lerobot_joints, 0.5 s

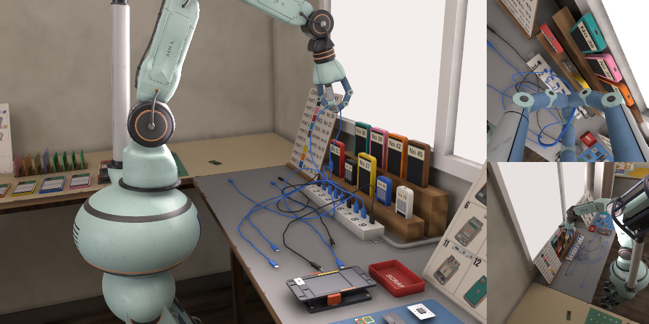R joints 9 10 101 3 48 60, 505 -73 279, 26 -2 -97, 32 -94 10, 0, tips 0 -6 134, 6 4 135, -5 3 136. Torso joints 297. Base. Camera -208 -1157 515, 34 89 -29, 93 -37 -4
{"j1.pos": 9.0, "j2.pos": 9.5, "j3.pos": 101.1, "j4.pos": 2.8, "j5.pos": 48.3, "j6.pos": 60.1, "grip.pos": 0, "thumb_x.pos": 0.0, "thumb_y.pos": -6.4, "thumb_z.pos": 134.3, "index_x.pos": 6.3, "index_y.pos": 3.5, "index_z.pos": 135.0, "middle_x.pos": -4.9, "middle_y.pos": 3.4, "middle_z.pos": 135.7, "t1.pos": 297.2, "forward.pos": 0.0, "left.pos": 0.0, "turn_left.pos": 0.0}

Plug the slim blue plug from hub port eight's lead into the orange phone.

{"j1.pos": 10.8, "j2.pos": 10.0, "j3.pos": 89.4, "j4.pos": 2.1, "j5.pos": 65.0, "j6.pos": 49.3, "grip.pos": 0, "thumb_x.pos": 0.0, "thumb_y.pos": 2.1, "thumb_z.pos": 128.6, "index_x.pos": -5.2, "index_y.pos": -3.0, "index_z.pos": 126.2, "middle_x.pos": 6.9, "middle_y.pos": -4.4, "middle_z.pos": 125.9, "t1.pos": 297.2, "forward.pos": 0.0, "left.pos": 0.0, "turn_left.pos": 0.0}
